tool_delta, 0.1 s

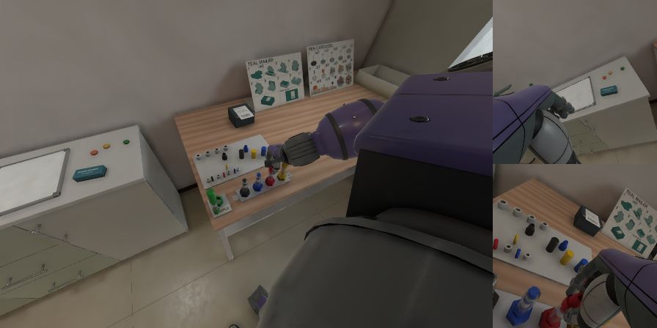R 97 478 382, 0 100 0, -21 0 98, 15, tips 14 32 124, 24 63 125, 5 62 125, -11 43 56. L -468 131 17, 0 100 0, 71 0 -71, 96, tips 15 12 123, 21 -106 124, 4 -106 125, -13 -107 122. Base. Head -45 50. Camera 576, 0 77 64, 100 0 0

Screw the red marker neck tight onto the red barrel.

R500500500500500553485t504530487i497485494m500485493r500500500 L500500500
